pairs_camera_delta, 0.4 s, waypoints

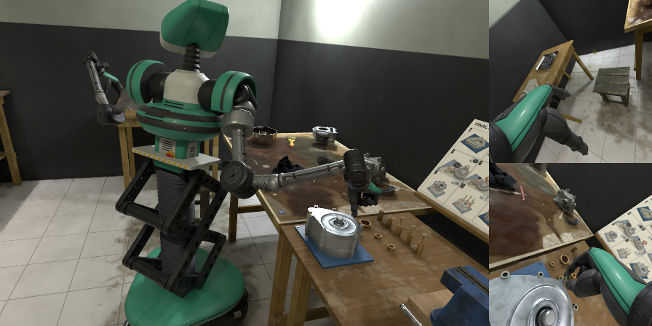R 336 145 928, -2 90 43, 69 -30 65, 0, tips 9 39 124, 21 56 125, 7 44 74, -10 41 66, -22 40 60. L -706 -360 1640, -6 92 39, -50 32 -81, 96, tips 15 12 123, 21 -106 124, 4 -106 125, -13 -107 122, -28 -104 102. Base. Camera 581, 6 -92 -39

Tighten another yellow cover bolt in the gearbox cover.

R: position x=+0 y=+0 z=-1 thumb thumb_x=+9 thumb_y=+6 thumb_z=-2 index index_x=-3 index_y=-7 index_z=-3 middle middle_x=+0 middle_y=+0 middle_z=-1 ring ring_x=+0 ring_y=+0 ring_z=+0 little little_x=+0 little_y=+0 little_z=+0 | L: position x=+0 y=+0 z=+0 | base forward=+0 left=+0 turn_left=+0.0
